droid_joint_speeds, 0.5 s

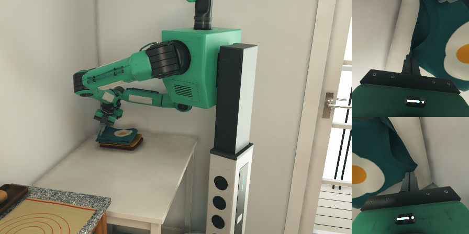R joints 35 6 -35 69 17 -77 -72, 711 -85 866, 33 8 -94, 92 20 34, 2. L joints 71 9 -107 71 56 -72 22, 653 37 867, 28 21 -94, -76 -55 -35, 3. Torso joints 800. Base. Camera -705 1300 1586, 53 -78 -32, -82 -57 3

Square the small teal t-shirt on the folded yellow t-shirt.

[0.05, -0.03, 0.01, -0.10, 0.04, -0.06, -0.03, 0.96, -0.01, 0.01, 0.04, -0.04, 0.08, 0.03, -0.09, 0.96, 0.000, 0.000, 0.000, 0.000]
